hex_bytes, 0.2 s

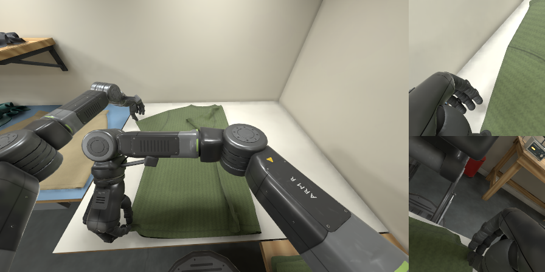R -200 421 95, 5 100 -4, -9 -3 -100, 0, tips 16 41 123, 20 56 125, 5 56 125, -12 51 122, -28 53 110. L -339 430 588, -5 100 7, -15 6 -99, 40, tips 14 -19 124, 22 -75 126, 4 -73 126, -13 -74 121, -28 -76 109. Base. Head -3 35. Camera 473, 1 70 71, 100 -1 0

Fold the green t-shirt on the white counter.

800800800800800800FFF80080080080080080080080080080080080080080080080880388F7E98057EA98C8167EC80E7F2810801800800800800800800800800800800800800800800
